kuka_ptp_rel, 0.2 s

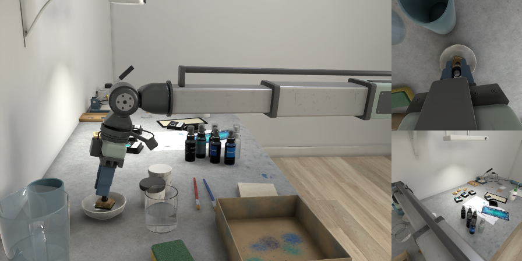R joints -54 92 243 225 1 -77 -5, 655 827 69, 14 22 -97, 85 -53 0, 22. Camera -1 1309 468, 59 -75 -31, -78 -63 3

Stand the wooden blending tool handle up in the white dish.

PTP_REL {A1 0.03, A2 -0.60, A3 0.5, A4 0.5, A5 0.01, A6 0.60, A7 -0.04}
GRIP(0.2)
